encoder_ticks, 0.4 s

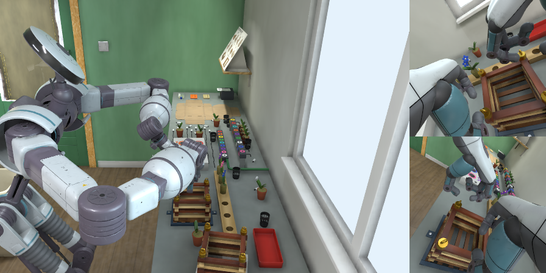R joints 114 52 -91 115 99 -52 -21, 628 -69 184, 1 0 -100, 18 98 0, 18, tips 24 31 134, 25 85 135, 9 54 93. L joints 112 42 -94 136 46 -97 106, 568 67 164, 1 -2 -100, -97 -23 0, 18, tips 24 -31 133, 25 -85 136, 8 -54 93. Torso joints 442. Base. Camera 602 -1278 976, 5 91 -42, 100 -4 3
3342,2634,1014,3352,3175,1451,1808,18,24,31,134,25,85,135,9,54,93,3325,2531,974,3601,2576,940,3258,18,24,-31,133,25,-85,136,8,-54,93,442,0,0,2048

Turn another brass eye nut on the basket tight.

3308,2532,1067,3172,3398,1219,1308,19,24,31,134,26,85,135,9,54,93,3288,2513,931,3583,2518,936,3291,18,24,-31,133,25,-85,135,9,-54,92,442,0,0,2048
